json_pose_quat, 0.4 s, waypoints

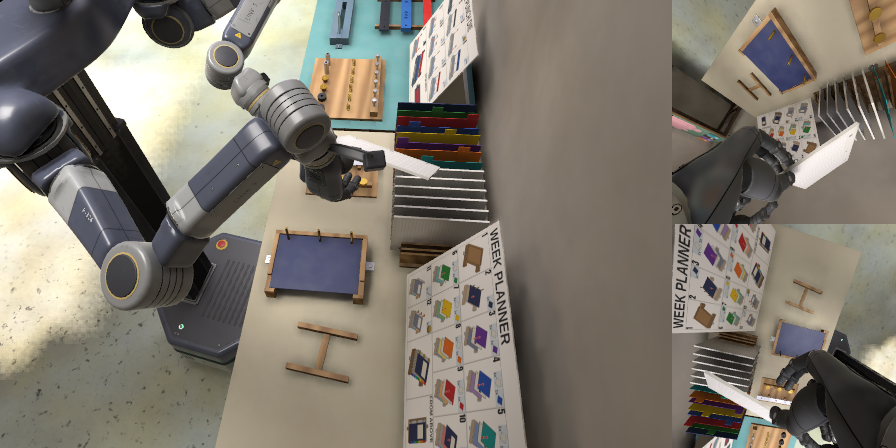R 565 -59 391, 21 83 -52, -14 -50 -85, 29, tips 15 25 125, 24 69 126, 6 69 125, -10 40 66, -21 39 60. L 495 16 359, 100 7 -4, -1 57 82, 0, tips 16 -39 124, 25 -53 125, 3 -52 124, -10 -43 56, -22 -42 51. Base. Camera 694 -528 956, -19 52 -84, 96 28 -5
{"right": {"position": [0.565, -0.059, 0.391], "rotation": [0.486, -0.865, 0.112, -0.060], "gripper": 0.029, "thumb": [0.015, 0.025, 0.125], "index": [0.024, 0.069, 0.126], "middle": [0.006, 0.069, 0.125], "ring": [-0.010, 0.040, 0.066], "little": [-0.021, 0.039, 0.060]}, "left": {"position": [0.495, 0.016, 0.359], "rotation": [0.600, 0.314, 0.650, 0.345], "gripper": 0.000, "thumb": [0.016, -0.039, 0.124], "index": [0.025, -0.053, 0.125], "middle": [0.003, -0.052, 0.124], "ring": [-0.010, -0.043, 0.056], "little": [-0.022, -0.042, 0.051]}, "base": [0.000, 0.000, 0.000]}

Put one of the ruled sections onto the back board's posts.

{"right": {"position": [0.567, -0.059, 0.391], "rotation": [0.489, -0.863, 0.111, -0.063], "thumb": [0.015, 0.024, 0.125], "ring": [-0.010, 0.040, 0.065]}, "left": {"position": [0.483, 0.016, 0.360], "rotation": [0.599, 0.338, 0.626, 0.368], "thumb": [0.017, -0.068, 0.110], "index": [0.020, -0.039, 0.119], "middle": [0.005, -0.042, 0.119], "ring": [-0.011, -0.042, 0.056], "little": [-0.021, -0.041, 0.052]}}
